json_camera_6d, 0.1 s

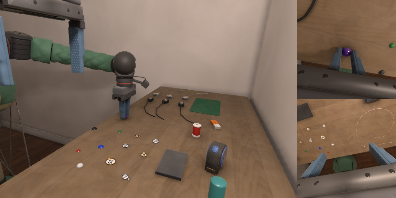R -148 -43 264, -4 96 29, -37 25 -89, 110. L -99 61 749, -4 96 29, -37 25 -89, 24. Camera 301, 4 -96 -29
{"right": {"position": [-0.148, -0.043, 0.264], "rotation": [0.928, 0.143, -0.345, -0.371, 0.252, -0.894], "gripper": 0.110}, "left": {"position": [-0.099, 0.061, 0.749], "rotation": [0.928, 0.142, -0.345, -0.371, 0.254, -0.893], "gripper": 0.024}}

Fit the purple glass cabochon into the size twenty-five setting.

{"right": {"position": [-0.148, -0.044, 0.264], "rotation": [0.928, 0.141, -0.345, -0.371, 0.253, -0.894], "gripper": 0.110}, "left": {"position": [-0.099, 0.041, 0.728], "rotation": [0.928, 0.141, -0.345, -0.371, 0.255, -0.893], "gripper": 0.021}}
